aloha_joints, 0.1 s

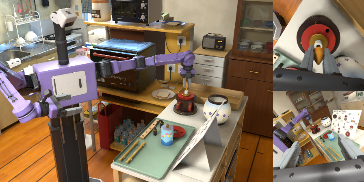R joints 138 28 24 78 75 -98 116, 545 -101 437, -18 97 -15, 96 13 -24, 94. L joints 110 109 85 59 35 123 60, 202 803 197, 0 0 -100, 46 89 0, 25. Torso joints 818. Base. Camera 1677 -392 1000, -80 43 -41, 48 88 -2
[1.912, 1.894, 1.492, 1.036, 0.613, 2.139, 1.050, 0.27, 2.404, 0.493, 0.420, 1.367, 1.301, -1.718, 2.025, 1.00, 0.818, 0.000, 0.000, 0.000]

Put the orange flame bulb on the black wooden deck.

[1.919, 1.890, 1.470, 1.029, 0.622, 2.127, 1.057, 0.17, 2.404, 0.493, 0.420, 1.367, 1.301, -1.718, 2.025, 1.00, 0.818, 0.000, 0.000, 0.000]
